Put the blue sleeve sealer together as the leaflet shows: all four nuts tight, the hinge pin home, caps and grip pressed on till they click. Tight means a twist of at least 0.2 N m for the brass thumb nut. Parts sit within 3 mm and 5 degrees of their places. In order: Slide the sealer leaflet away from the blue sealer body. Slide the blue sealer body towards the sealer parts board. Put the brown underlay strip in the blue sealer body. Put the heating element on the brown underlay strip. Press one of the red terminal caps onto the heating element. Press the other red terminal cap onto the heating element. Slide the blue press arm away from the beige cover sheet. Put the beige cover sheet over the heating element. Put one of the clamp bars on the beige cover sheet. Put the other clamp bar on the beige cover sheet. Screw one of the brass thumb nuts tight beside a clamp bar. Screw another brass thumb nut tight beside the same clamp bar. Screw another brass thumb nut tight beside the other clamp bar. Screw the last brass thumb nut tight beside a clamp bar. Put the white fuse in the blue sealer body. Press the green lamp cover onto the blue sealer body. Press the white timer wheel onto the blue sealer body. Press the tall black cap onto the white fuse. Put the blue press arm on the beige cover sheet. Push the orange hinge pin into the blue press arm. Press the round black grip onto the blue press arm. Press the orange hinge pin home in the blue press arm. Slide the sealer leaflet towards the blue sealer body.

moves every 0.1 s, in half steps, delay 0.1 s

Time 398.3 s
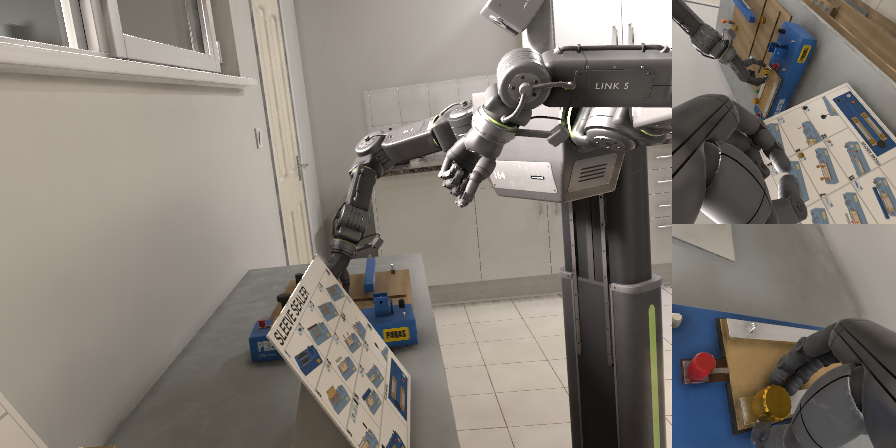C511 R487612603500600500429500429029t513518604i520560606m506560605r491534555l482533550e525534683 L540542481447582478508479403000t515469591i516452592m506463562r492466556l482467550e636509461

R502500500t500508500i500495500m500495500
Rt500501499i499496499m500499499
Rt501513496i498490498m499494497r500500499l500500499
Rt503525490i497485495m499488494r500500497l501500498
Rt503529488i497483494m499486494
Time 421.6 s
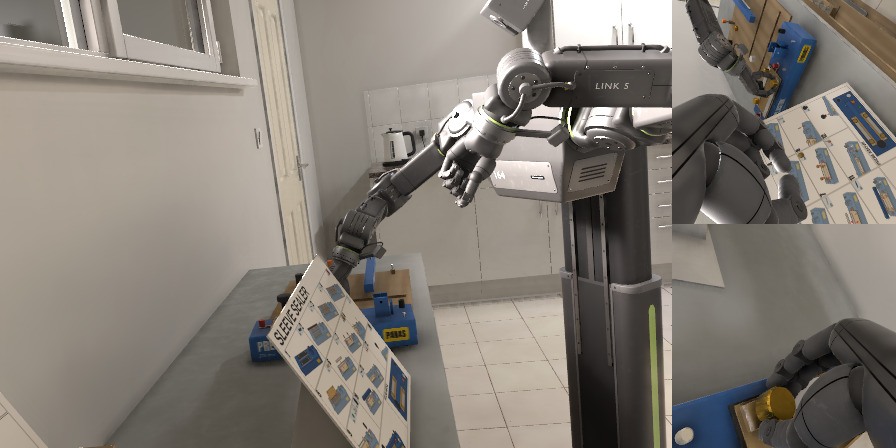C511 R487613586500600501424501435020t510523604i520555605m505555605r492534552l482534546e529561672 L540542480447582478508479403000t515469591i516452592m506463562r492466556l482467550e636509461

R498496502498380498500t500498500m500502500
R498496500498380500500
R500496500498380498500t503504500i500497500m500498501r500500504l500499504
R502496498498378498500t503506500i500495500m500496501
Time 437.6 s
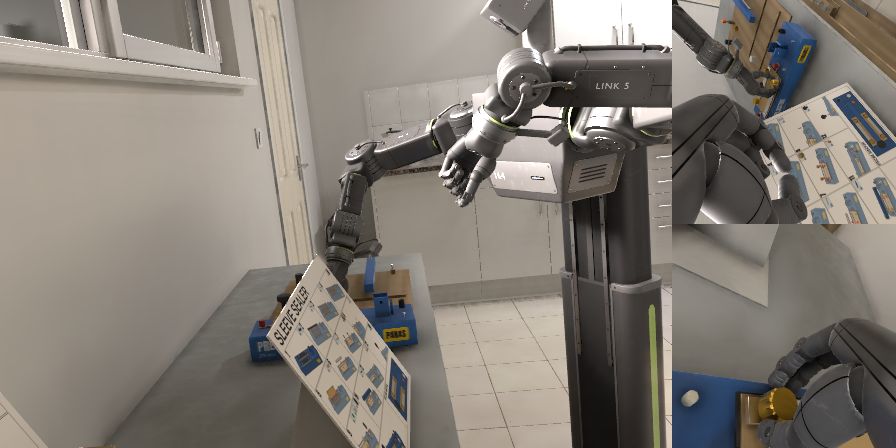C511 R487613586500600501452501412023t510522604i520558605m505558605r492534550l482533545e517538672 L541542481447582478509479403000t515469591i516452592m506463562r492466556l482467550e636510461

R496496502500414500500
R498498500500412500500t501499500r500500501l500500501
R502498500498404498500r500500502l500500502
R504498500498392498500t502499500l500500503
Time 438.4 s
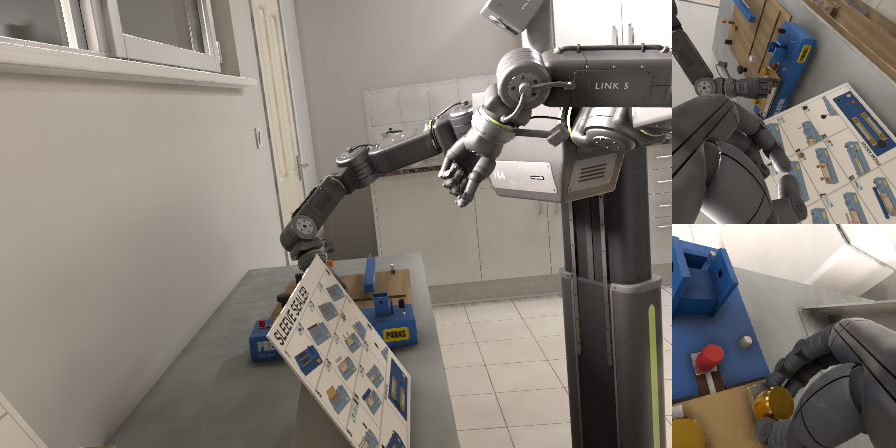C511 R487613586500600500567500426021t513522604i520555605m506556605r492533555l482533550e510539658 L540542481447582478508479403000t515469591i516452592m506463562r492466556l482467550e636509461

R502496500500462500500t499500500i500499500m499500500
Rt499507499i499497499m499498499r500500499l500500499
Rt501512497i499496498m500497498r500500497l501500498
Rt501508498i499498499m500498499
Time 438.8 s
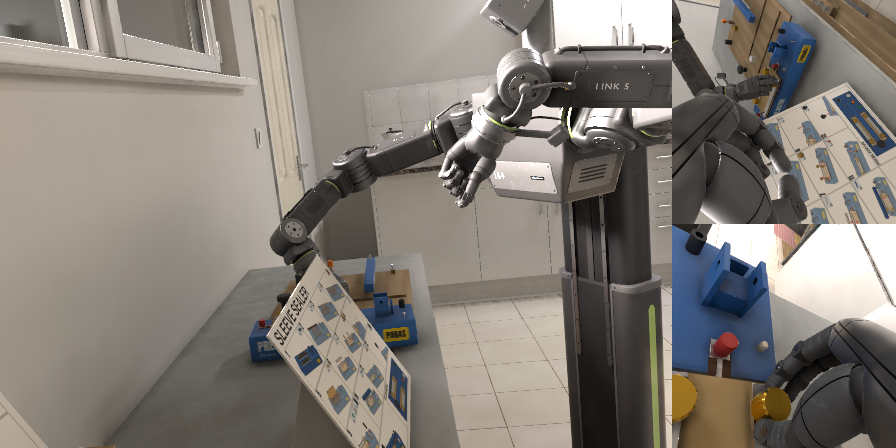C511 R487612586500600499583500445020t513521604i520554605m505554605r492533555l482533550e508540650 L540542480447582478508479403000t515469591i516452592m506463562r492466556l482467550e636510461

R502500502502502500500t501508499i500497500m500498500l501500498
R502500502502514500500t501508498i499496499r500500498l500500498
R502500502500534500500t502510498i499494499m500496499r500500498l500500498
R502500502500570502500r500500498l500500498
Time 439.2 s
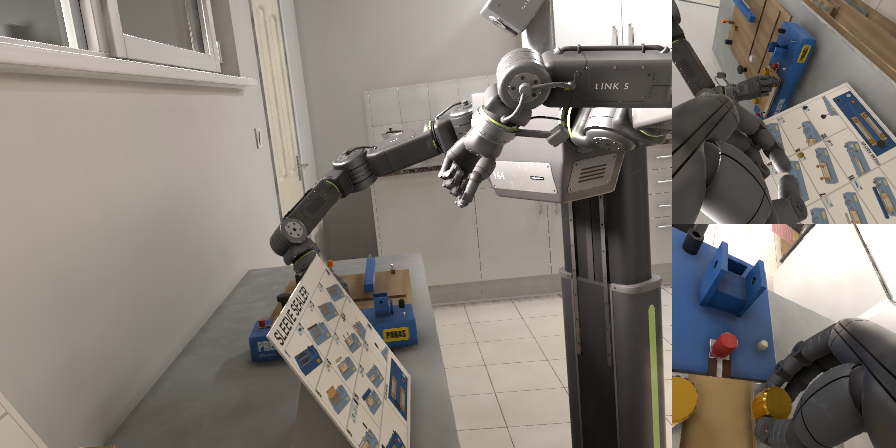C511 R487612586500600500581500441018t512522604i520553605m505553605r492533552l483533547e508540650 L540542480447582478508479403000t515469591i516452592m506463562r492466556l482467550e636510461

R502500502500600502500t502511497r500500498l500500498e523484576
R500500502500620500500t502513497i499494498r499500498
R500500504498622500500t503514496m500496498r499500498l500501498
R500500504498612500500t503515496i499493498m500495498r500501498e518464554
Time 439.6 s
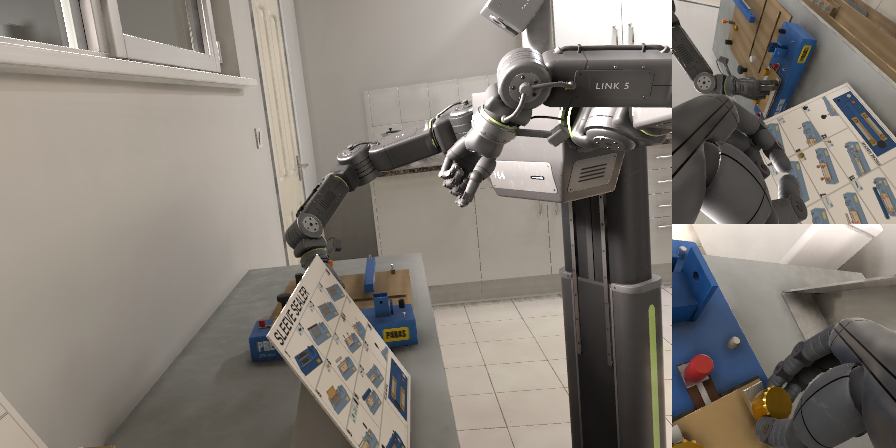C511 R486612586500600502536502407018t512523604i520553605m505553604r492533550l482533545e511538661 L541542481447582478508479403000t515469591i516452592m506463562r492466556l482467550e636509461

R502500502498600500500
R504498500496570500500t502508498i499495499m500497499
R504498500496512500500t500501500i500499500m500499500r500499501l500500501
R502500502498458500500t500499500i500501500m500501500
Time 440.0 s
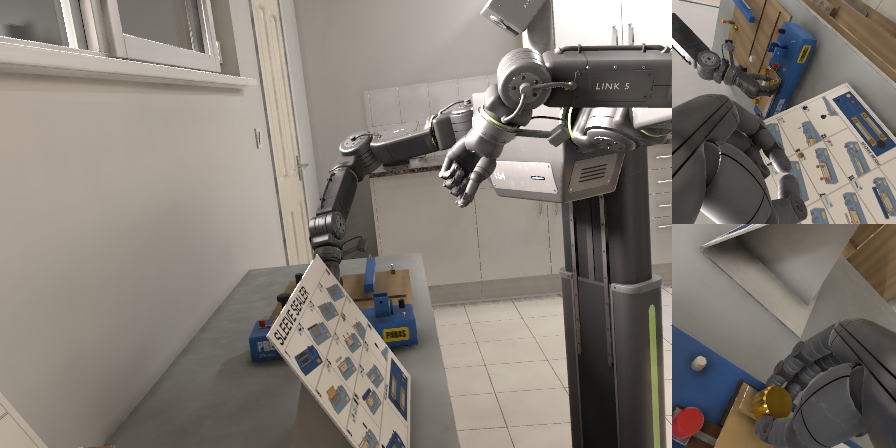C511 R486612586500600501483501402018t513523604i520554606m505553604r492534548l482534544e514532668 L540542480447582478508479403000t515469591i516452592m506463562r492466556l482467550e636510461

R502500502500416500500t500499500i500502500m500502500
R504498500500398500500t500498500i500502500m500502500
R506498499498386498500t500497500i500501500m500503500
R504496500498384498500t500501500i500498499m500501500r500500504l500499503e473526421
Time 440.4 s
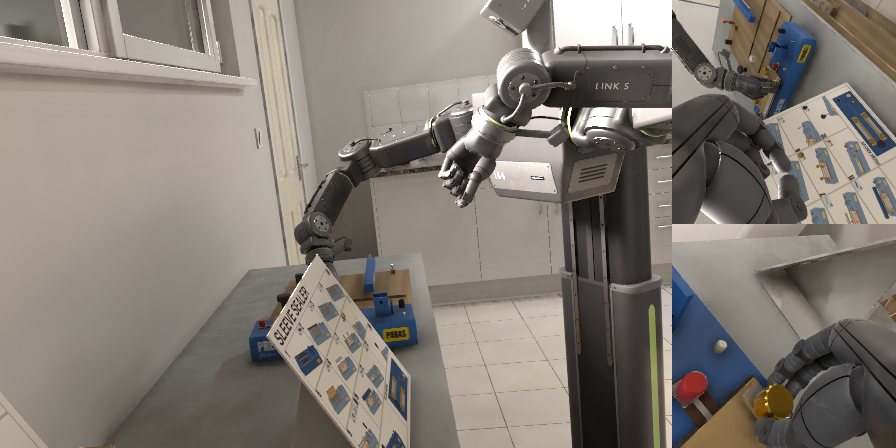C511 R486613586500600501529501404022t513521604i520557606m505556605r492533549l482534545e513536665 L540542480447582478508479403000t515469591i516452592m506463562r492466556l482467550e636510461

R502498500498382500500t500505500r500501506l500499506
R502498500500386500500t500505500m500501500l500499505e470506399
R502498500500438500500t500502500i500499500m500500501
R500498500502514500500t500507498i499496499m500497499r499500500l500500499
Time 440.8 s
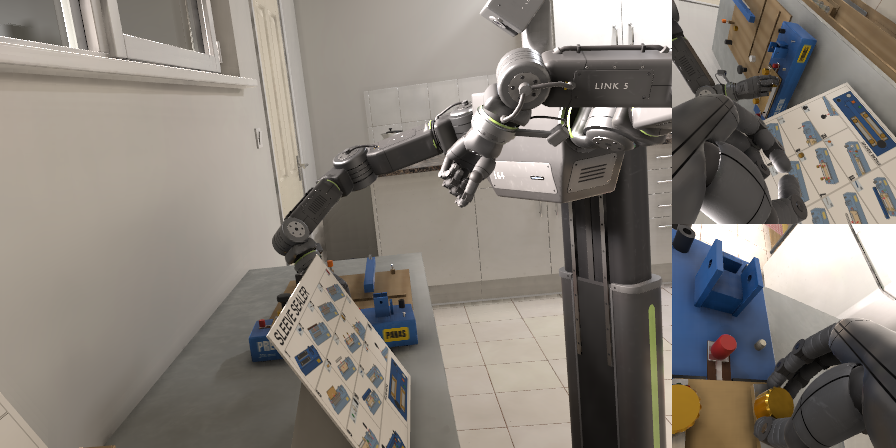C511 R487613586500600499583499444021t513522605i520555605m505557605r492534555l482533550e508540652 L540542481447582478508479403000t515469591i516452592m506463562r492466556l482467550e636510461

R500498500502578502500t500513496i499494498m500494498r500500497l501500498e513484557
R500498502502608502500t500514496i499494498
R502496502500616502500l501501498
R500498502500618502500t503513496i499494498r500500498l501500498
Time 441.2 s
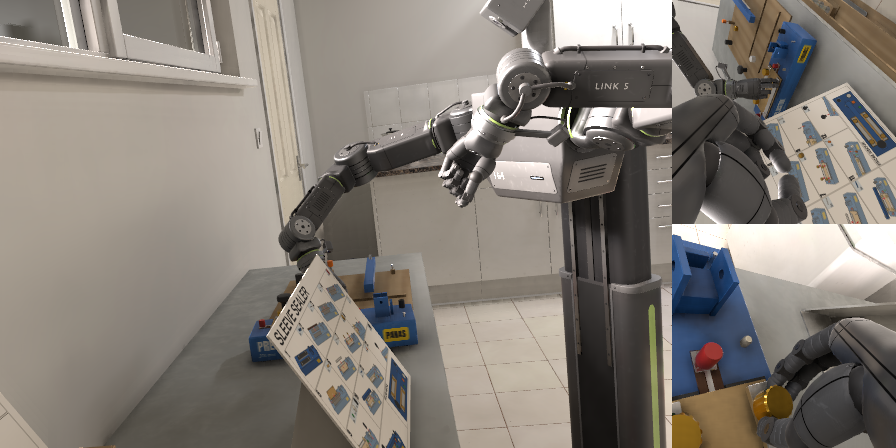C511 R486613586500600501554501416017t511524604i520554605m505554604r492534553l482533548e509538656 L540542481447582478508479403000t515469591i516452592m506463562r492466556l482467550e636510461

R500498502498608502500t504513496m500497499r500500498e516462551
R500498502496596502500t505513496i499492498m500495499r500500498l500500498
R502496500496582500500t504511497i499493499m500496499
R504496500496538500500t501505499i499497499m500498499l500501500
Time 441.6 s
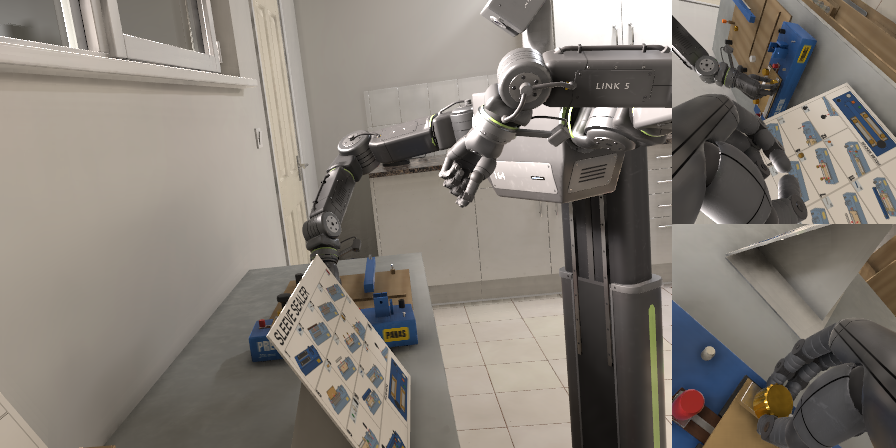C511 R486613586499600502494502400017t513525604i520555605m506553604r492534551l483533546e512532666 L541542480447582478508479403000t515469591i516452592m506463562r492466556l482467550e636510461

R504498500498486498500t499500500i500500499m500501500r500500501l500500501e502512500
R502498500500442500500t499499500i500501500m500502500
R504498500500414498500t499499500i500502500m500503500
R504496500498396498500t499499500
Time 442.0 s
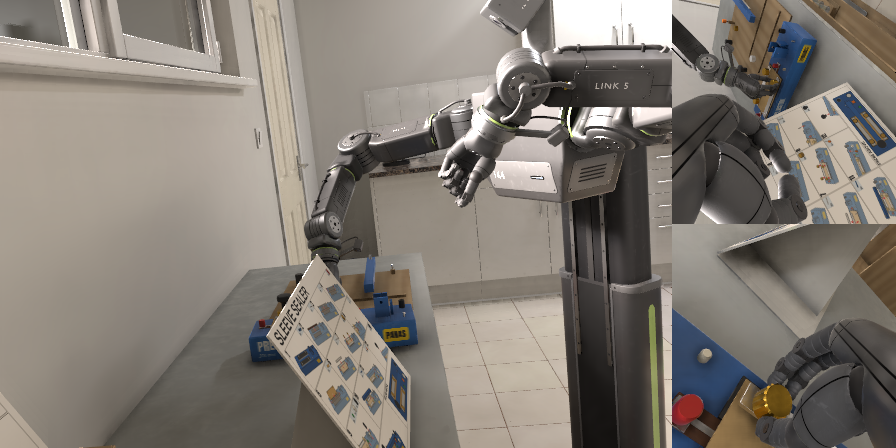C511 R486613586499600501502501400020t512523604i520556605m506555604r492534551l482533546e513531667 L540542480447582478508479403000t515469591i516452592m506463562r492466556l482467550e636509461

R504496500498388498500
R504496500498384500500t501500500i500499500m500500501r499500504l500500504e473526421
R504498500500384500500i500497500m500497501
R502498500500392500500e473504404
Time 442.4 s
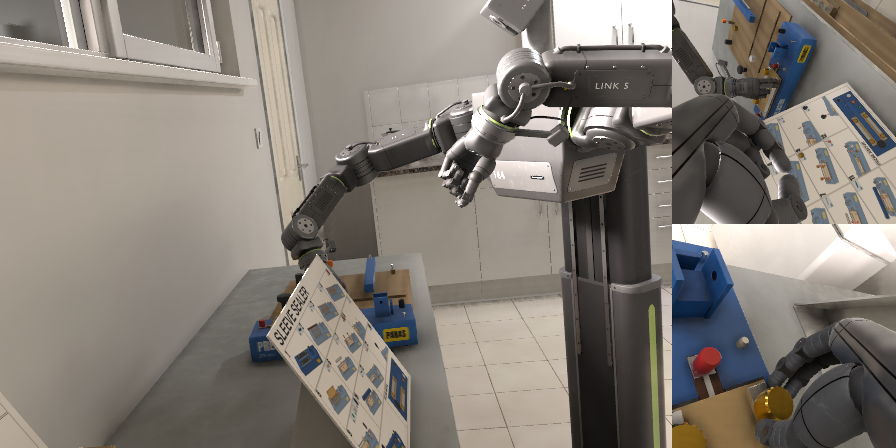C511 R487612586500600500563500422022t512522604i520556605m506557605r492534553l482533548e510538659 L540542481447582478508479403000t515469591i516452592m506463562r492466556l482467550e636509461

R500498500502452500500i500497500m500496500r500500501
R500498500502528500500i500497500m500496500
R500498502502586502500i500500501m499500500e516486565
R500498504500610502500t500507499i499499500m500498499l500500499
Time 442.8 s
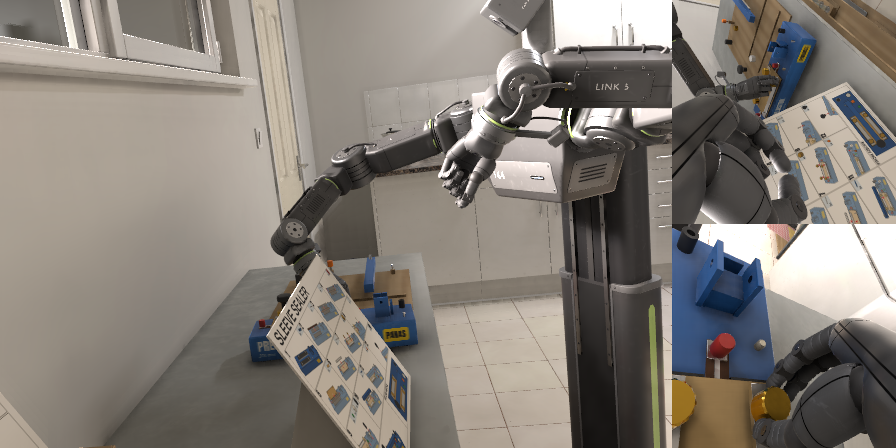C511 R487612585500600500577500436020t513521605i520554605m506553605r491534555l482533550e508538650 L540542480447582478508479403000t515469591i516452592m506463562r492466556l482467550e636509461

R500500504500616502500t501513497i499496499m500496498r500500498l500500498e523474576
R500500504498616500500t502516495i499493497m500493497l501500498
R500498502498606500500t503514496r500500497l501500498e513458545
R502498502498592500500t503514496i499492497m499492497l501500498
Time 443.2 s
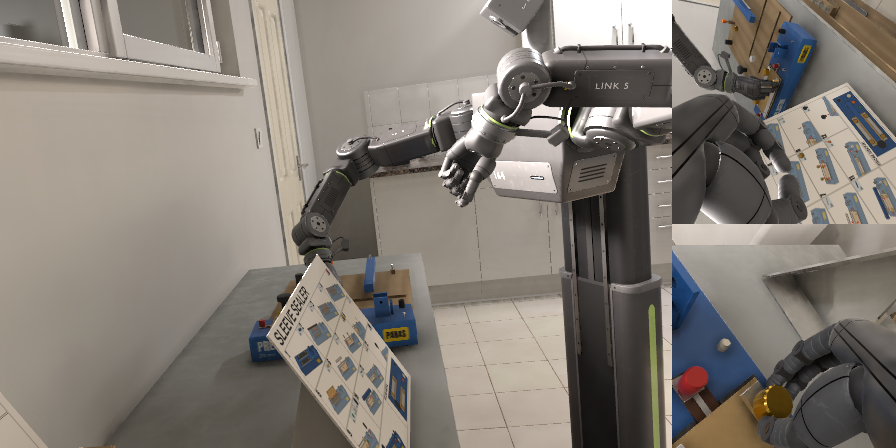C511 R486613586500600502519502402017t512524604i520554605m506553605r492534554l482533549e511534663 L540542481447582478508479403000t515469591i516452592m506463562r492466556l482467550e636510461

R504498500498578500500t503511497i499493498m499493498e502460514
R504496500496536500500t501505499i499497499m500497499l501500500
R502498500498486500500t499500500i500501500m501501500r500500501l500500501
R502498502500446500500t500499500i500502500m501502500
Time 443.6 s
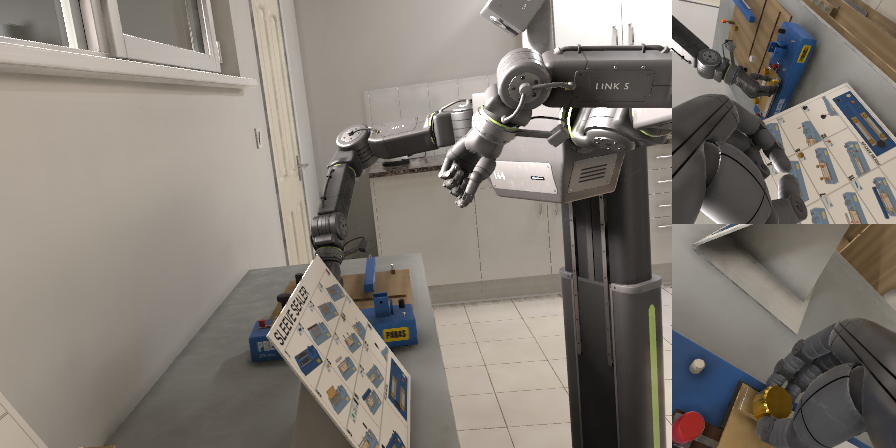C511 R486612586500600501482501402018t512523604i520554605m505553605r492534552l483533547e512528667 L540542480447582478508479403000t515469591i516452592m506463562r492466556l482467550e636510461

R504498500500418500500t500499500i500502500m500503500
R506498499498402498500t500498500i500502500m500503500
R504498500498390498500
R502498500498384498500t501501500m500499500r500500502l500500502
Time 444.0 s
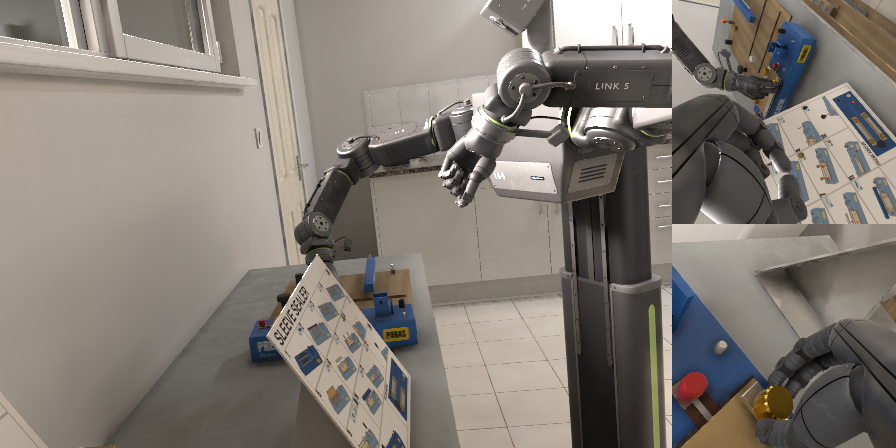C511 R486613586500600501529501404023t512522604i520557605m505556605r492534553l482533548e512533664 L540542480447582478508479403000t515469591i516452592m506463562r492466556l482467550e636510461

R502498500498382500500t501500500i500496500m500496500e474522410
R502498500500384500500
R502496500500412500500m500498500e478498418
R502498502502450500500i500496500m500501500
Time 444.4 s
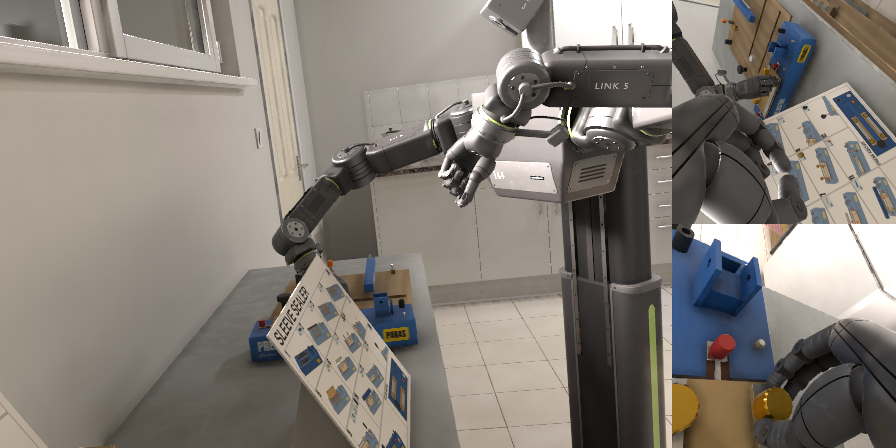C511 R487612586500600499583499445021t513521604i520555605m505554605r492534555l482533550e508538651 L540542480447582478508479403000t515469591i516452592m506463562r492466556l482467550e636509461

R500498502502480502500t500506499i499499500m500498499
Rt500512498i499497499m500495498r500500498l500500498
Rt500511498l501500498
Rr500500497
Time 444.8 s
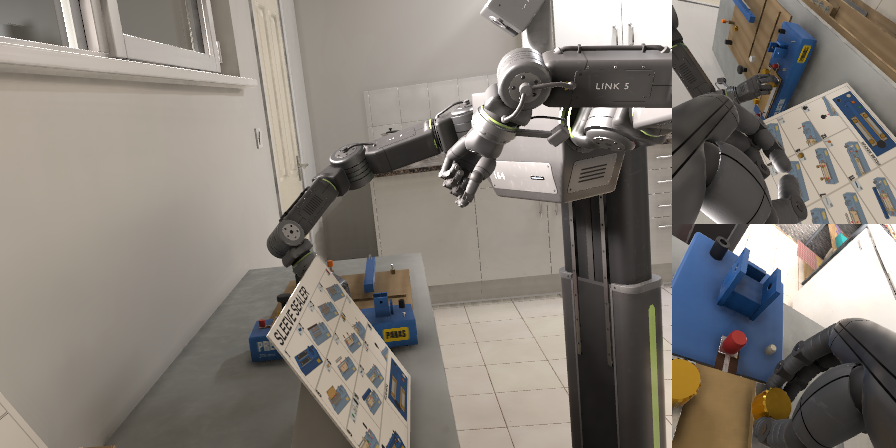C511 R487612586500600500591500458019t513522604i520554605m506553605r492534554l482533549e506538645 L540542481447582478508479403000t515469591i516452592m506463562r492466556l482467550e636510461

R502498502500510500500i500496499l501500498
R502498502500522500500r500500498
R502498502500544500500r500500498l500500498
R500500502500566502500i499497499r500500498l500500498
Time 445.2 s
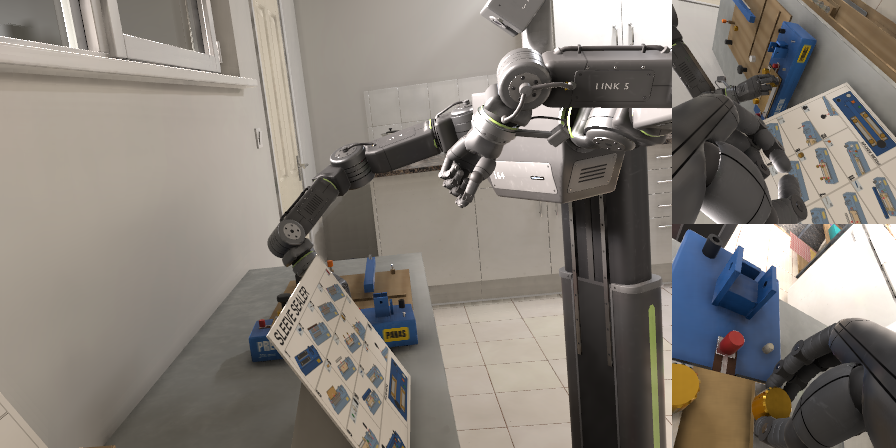C511 R487612586500600500587500451018t513523604i520553605m506553605r492533552l483533547e507538646 L540542480447582478508479403000t515469591i516452592m506463562r492466556l482467550e636510461

R500500502500584500500e515492563
R500498502498590500500t500510497r500500498l500500498
R500498502498592500500t500511497i499496499m499494498r500501498
R500498502498592500500t501513496i499495498l500501498e519476558
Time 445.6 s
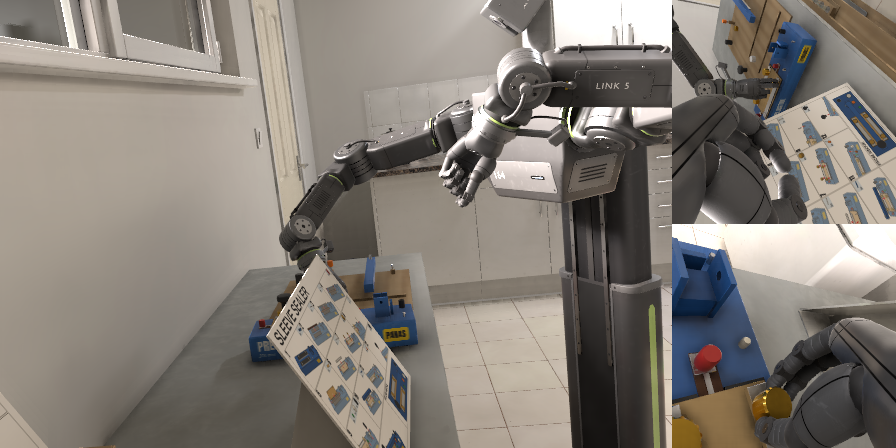C511 R487612586500600501555501416018t513523604i520554605m506554605r492533549l482533545e509536656 L541542480447582478508479403000t515469591i516452592m506463562r492466556l482467550e636510461

R502498500498572500500t501513496i499494498m499493497
Rr500501499
Rl500501499
Ri499495499
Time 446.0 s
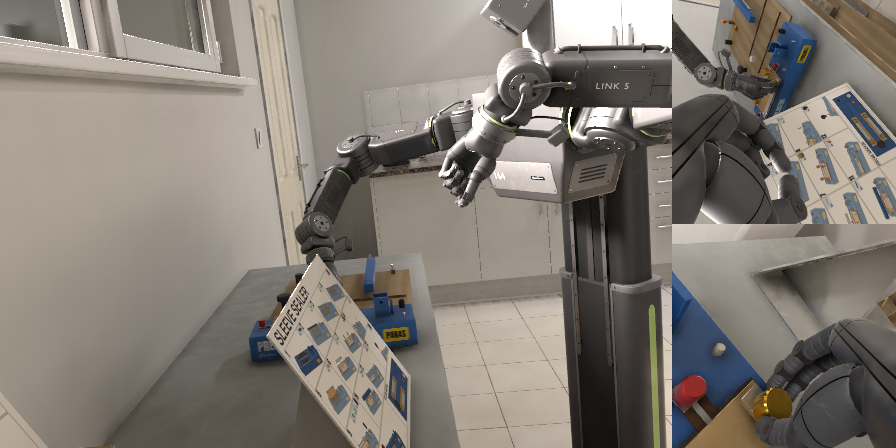C511 R487612586500600500519500402018t512523604i520553605m505553605r492535548l482534543e512533664 L540542481447582478508479403000t515469591i516452592m506463562r492466556l482467550e636510461

hold
R500498502500500500500r499501499
Re502512500
R502498500e509524507
R502498500e513536511
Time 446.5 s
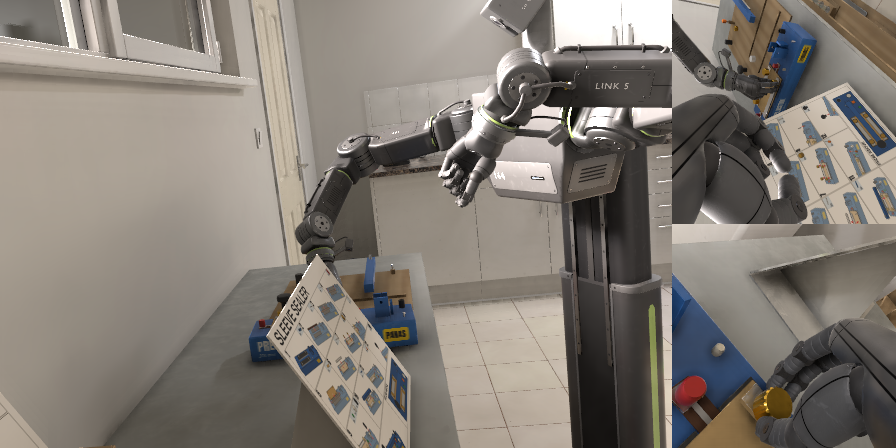C511 R487612586500600500519500402018t512523604i519553605m505553605r491536547l482535542e512533665 L540542480447582478508479403000t515469591i516452592m506463562r492466556l482467550e636510461

Re515542510
Re517544510
hold
hold
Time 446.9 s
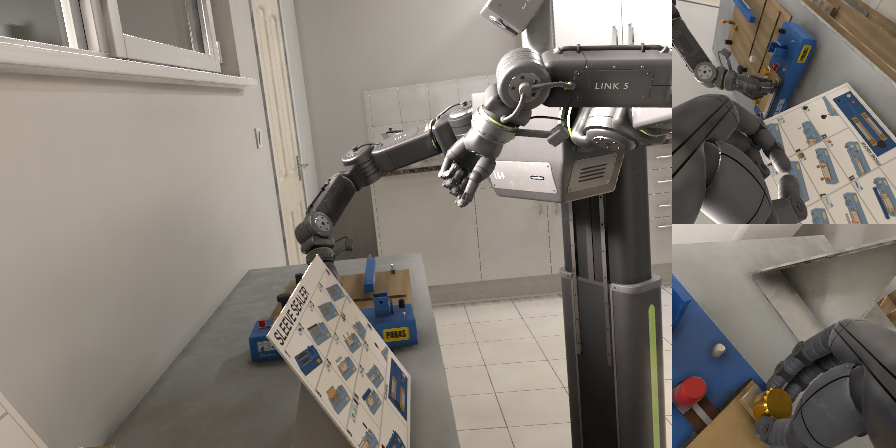C511 R487612586500600500519500402018t512523604i519553605m505553605r491536547l482535542e514540667 L540542481447582478508479403000t515469591i516452592m506463562r492466556l482467550e636510461

hold
hold
R500498502500512500500
R500498502500528500500
R500500502500558502500
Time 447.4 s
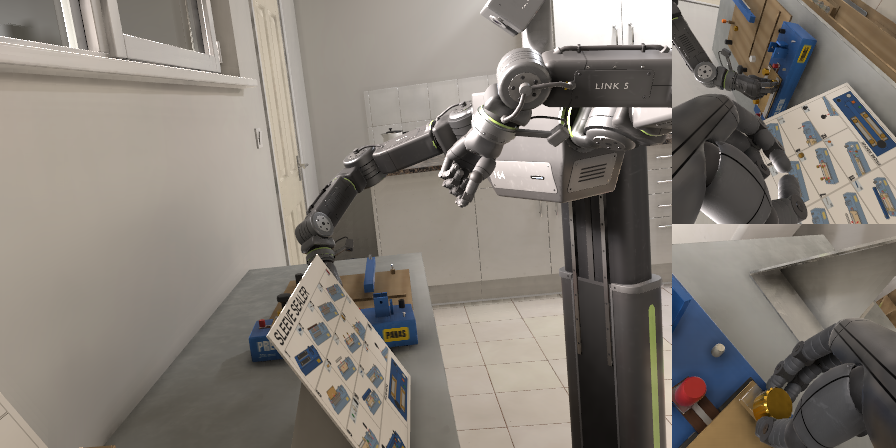C511 R487612586500600500518500402018t512523604i519553605m505553605r491536547l482535542e515541667 L540542481447582478508479403000t515469591i516452592m506463562r492466556l482467550e636509461

R502500502502582502500e515496528
R502500502500600500500e524516529
R502500502498608500500
R500498502498614500500
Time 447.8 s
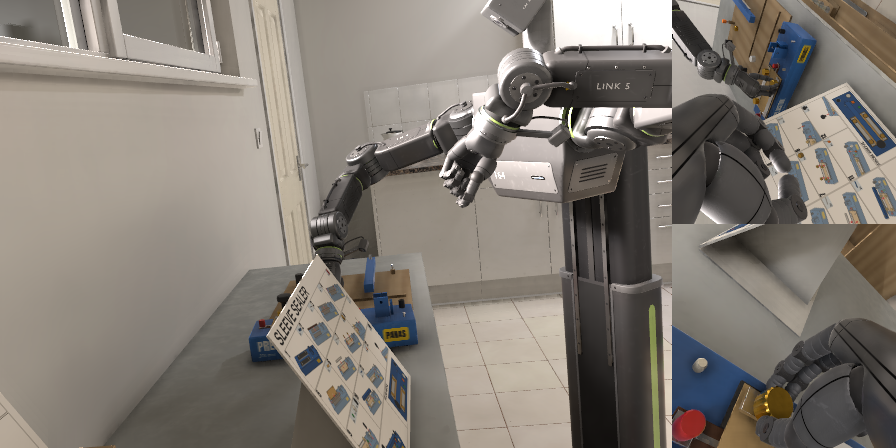C511 R487612586500600502476502403017t512523604i519553605m505553605r491536547l482535542e518541672 L541542480447582478508479403000t515469591i516452592m506463562r492466556l482467550e636510461

R500498502498618502500
R500498502498622502500
R500498502498620504500t501511497m500493498e493550453
R500498502498562502500t500505499i500498499m500497499
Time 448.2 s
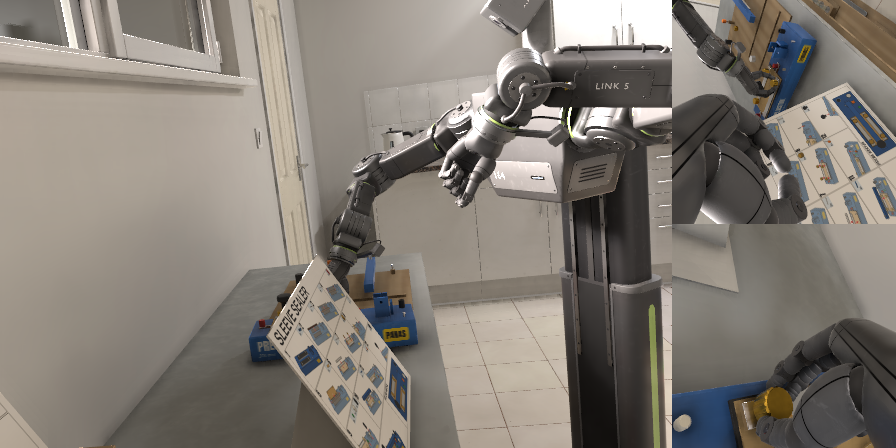C511 R486612586501600501420501440018t512523604i520553605m505554605r491536547l482535542e521549672 L540542480447582478508479403000t515469591i516452592m506463562r492466556l482467550e636509461

R500498500500480502500t499500500i500501500m500501500
R502500502502410500500t500499500
R504500504502376500500t500499500i500502500m500502500
R502498504500374500500t500499500i500503500m500503500e486436516
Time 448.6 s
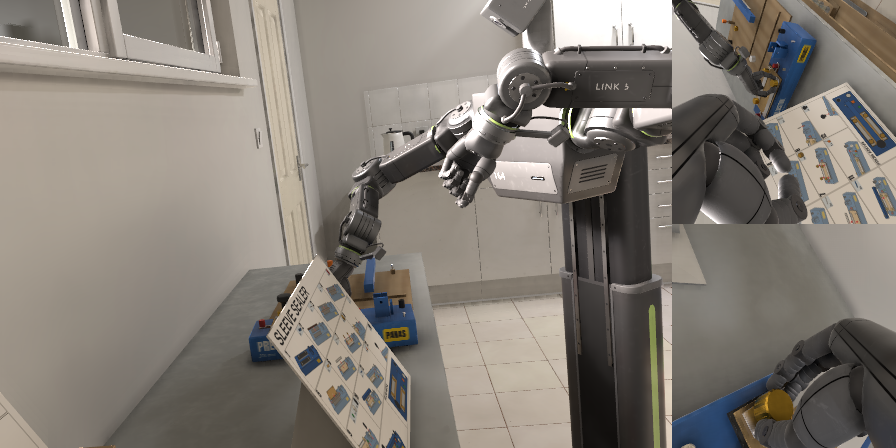C511 R487612586500600500416500446020t512521604i520554605m505555605r491536547l482535542e520549671 L540542480447582478508479403000t515469591i516452592m506463562r492466556l482467550e636510461

R500498502498382500500
R498496502498392500500
R498496500498394500500i500501500
R498494498498392498500i500502500m500501500r500498502l500499501
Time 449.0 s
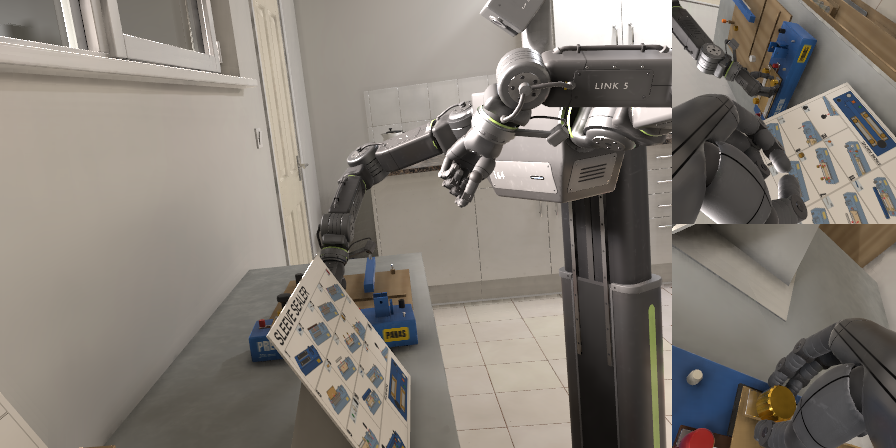C511 R487613586500600502472502404024t512521604i520557605m505557605r491536547l482535542e518540672 L540542481447582478508479403000t515469591i516452592m506463562r492466556l482467550e636509461

R500496498498384498500r500498505l500498504
R504496498498374496500t500502500i500499500m500499500r500499508l501498508e469524423
R506496497498368498500t501505500i500496500m500496500
R506496497498370498500e459502392
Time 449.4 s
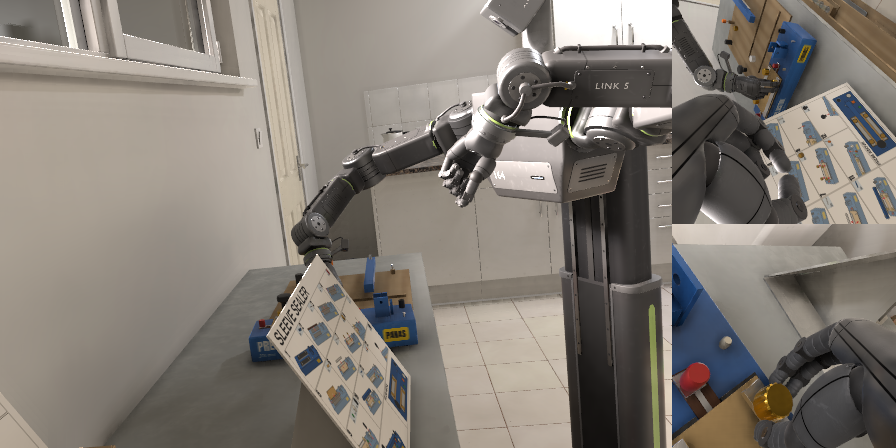C511 R486613586499600501538502408025t512521604i520558605m505558605r491534551l482533546e514542664 L540542481447582478508479403000t515469591i516452592m506463562r492466556l482467550e636510461

R504496498500402498500t500504500i500496500m500496500l500500501
Rt500499500i500501500m500496500
R502496502502480498500t500505499i500498500m500499500
Rt500511497i499495499m500498499r500500498l500500498
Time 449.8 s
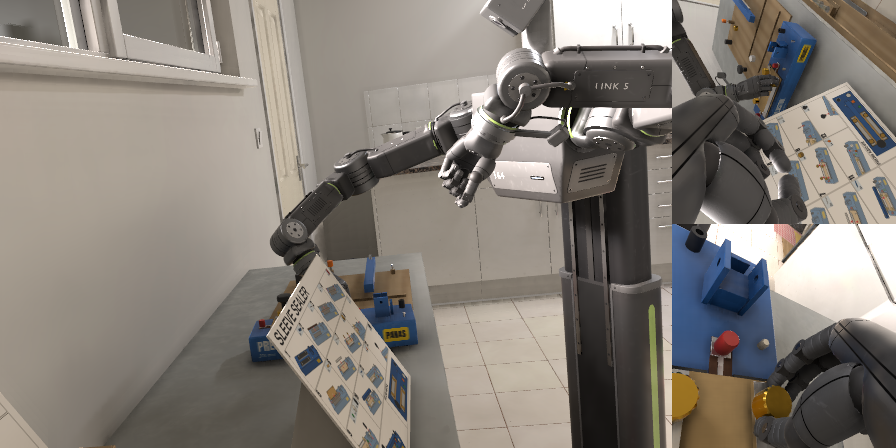C511 R486612586500600500584500446020t513522605i520556605m505554605r491534555l482533550e509542650 L540542480447582478508479403000t515469591i516452592m506463562r492466556l482467550e636510461

Rt501517495i499493498m500496497l501500498
Ri499493498m500494497r500500498
R504498500500510500500t501517494i499492497r500500498l501501498
R504498500500522500500t501515495i499493498r500500498
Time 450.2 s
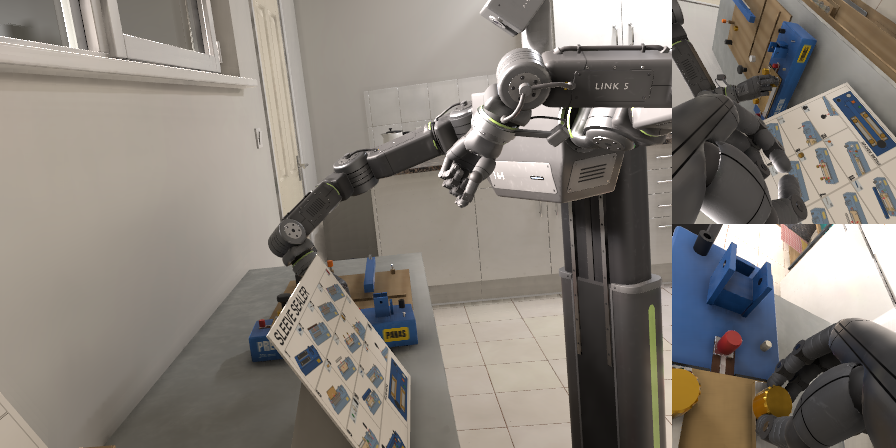C511 R486612586500600500585500448017t513524604i520555605m505554605r491534553l482533548e508542649 L540542480447582478508479403000t515469591i516452592m506463562r492466556l482467550e636510461

R504498502500544502500t501511497i499495499m500496499r500500498l500500498e506490534
R502498502500562502500t502513496m500496498r500500498l500500498
R502498502498576500500t503515495i499494498m500495498r500500498
R502498502498582500500t503517495i499492498m500494498r500500498l500501498
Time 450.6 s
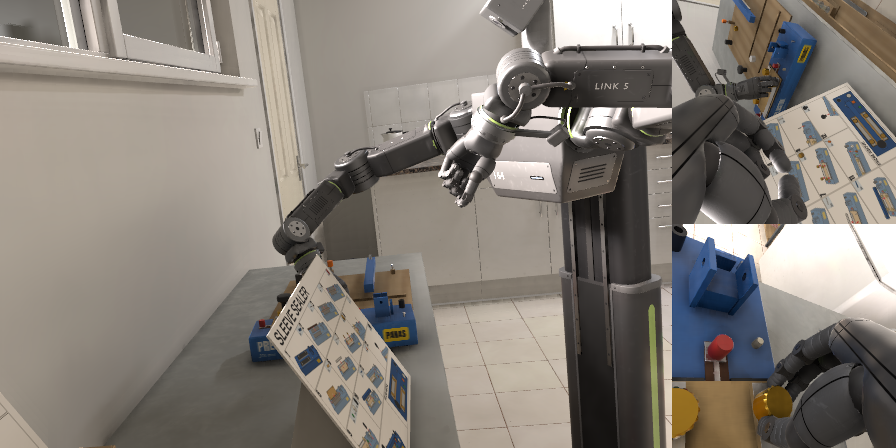C511 R486612586500600501572501431017t511524604i520555605m505553605r491534551l482533546e509541654 L540542481447582478508479403000t515469591i516452592m506463562r492466556l482467550e636510461

R502498502498584500500r500501498
R502498500498586500500t504517495i499493498r500501498l500501498
R502498500498586500500t504516495r500501498e515476543
R502498500500584500500
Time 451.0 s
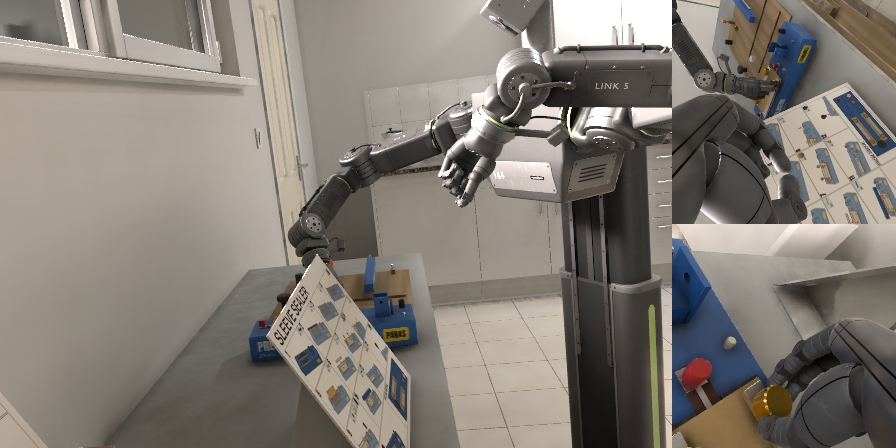C511 R486613586500600501531501405016t511525604i520555605m505553605r491535549l482534544e513540664 L540542481447582478508479403000t515469591i516452592m506463562r492466556l482467550e636510461

R502498500500584500500
R504498500498584500500
R504498500498584500500
R504498500498582500500
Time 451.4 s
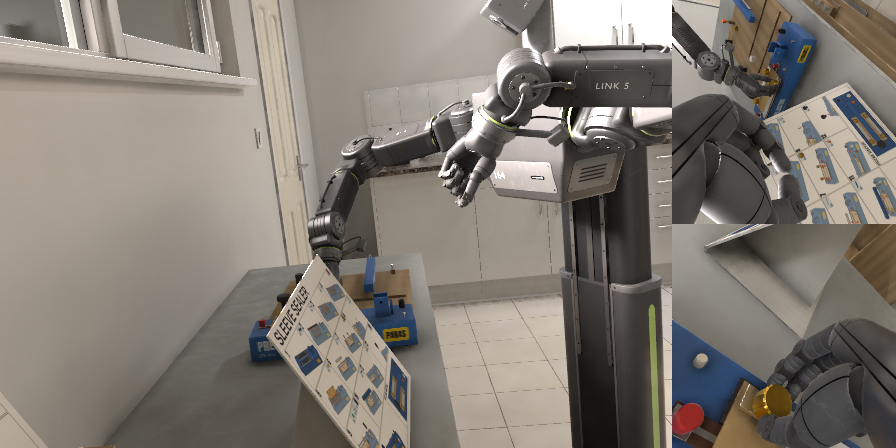C511 R486613586500600502481501402016t512525604i520555605m505553605r492535548l482535543e515535670 L540542480447582478508479403000t515469591i516452592m506463562r492466556l482467550e636509461

R504498500498584500500
R502498500498584502500
R502496498498586502500t505516495i499492498r500501499
R502496498500586502500
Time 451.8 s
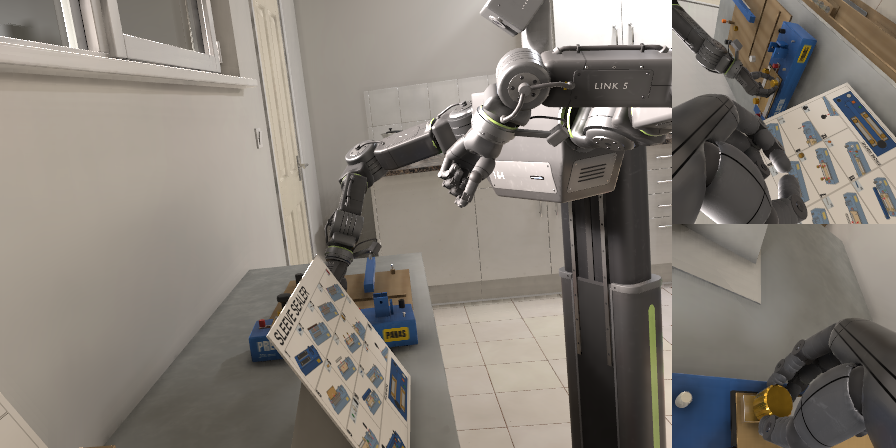C511 R486613586501600500437501423016t511525604i520555605m505553605r492535548l482535543e518540672 L540542481447582478508479403000t515469591i516452592m506463562r492466556l482467550e636509461

R500498498500586502500e492536465
R502498498500582502500
R502498500500562502500
Rt506517494l500501500
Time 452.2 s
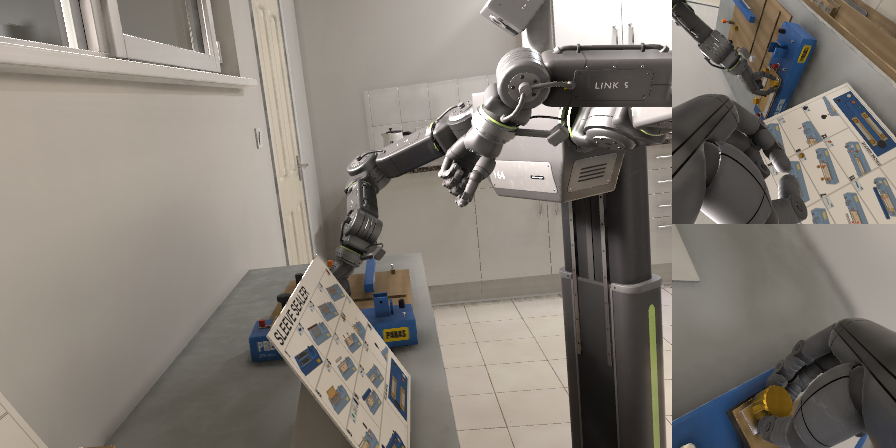C511 R486613586500600500407500463016t511525604i520554605m505553605r492536547l482535543e517546668 L540542481447582478508479403000t515469591i516452592m506463562r492466556l482467550e636509461

R500496500
R500496500502504500500
hold
hold
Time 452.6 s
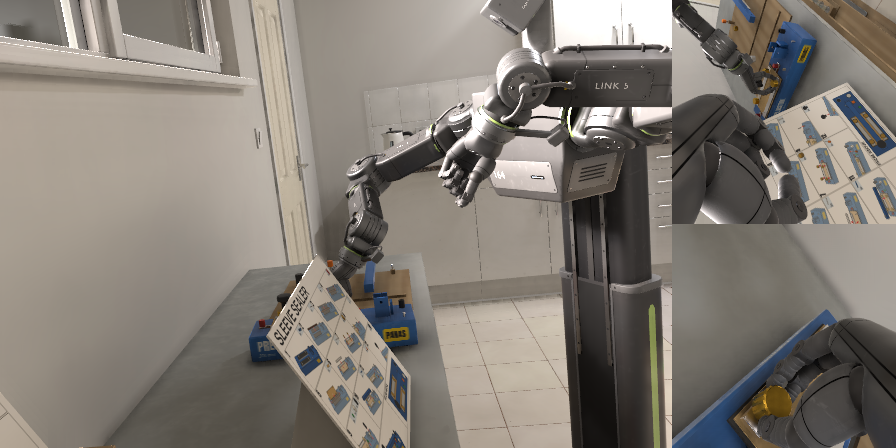C511 R487612586500600500403499477016t512525604i520554605m505553605r492536547l481535543e517548665 L540542481447582478508479403000t515469591i516452592m506463562r492466556l482467550e636509461

R502498500500500500500
hold
hold
hold
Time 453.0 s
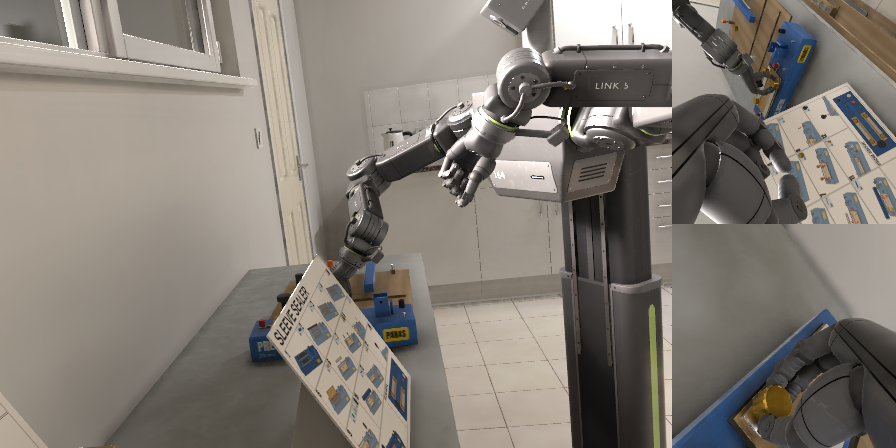C511 R487613586499600499403499478016t512525604i520555605m505553605r492536547l481535543e517548665 L540542481447582478508479403000t515469591i516452592m506463562r492466556l482467550e636509461

R502498500502498500500t506516495
R500498500502490500500t503508498i499496499m500497499
R500498498502476500500t500499500i500501500m500501500
R500498500502442498500
R502498502502408498500t500499500i500502500m500502500
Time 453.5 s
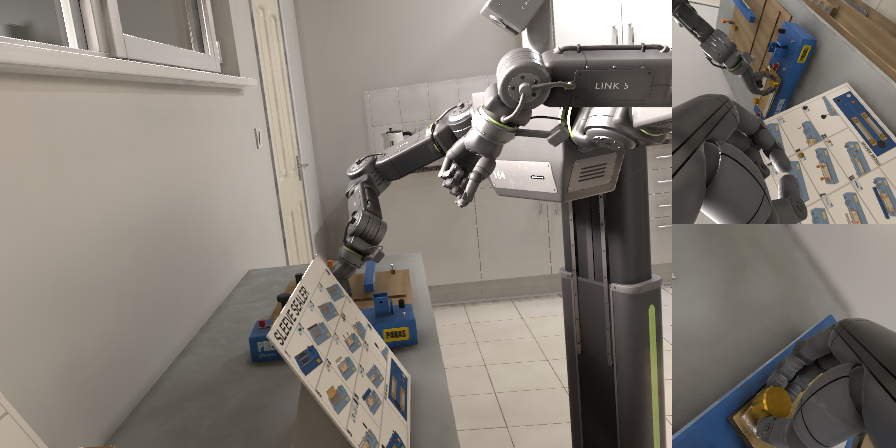C511 R486612586499600500405500469019t512523604i520555605m505553605r492536547l481535543e517548666 L540542481447582478508479403000t515469591i516452592m506463562r492466556l482467550e636509461

R502498504500384498500t500499500i500502500m500502500e505446540
R502498504498376500500t500498500i500503500m500502500
R500496504498386500500i500502500m500502500e479434496
R498496502498400500500
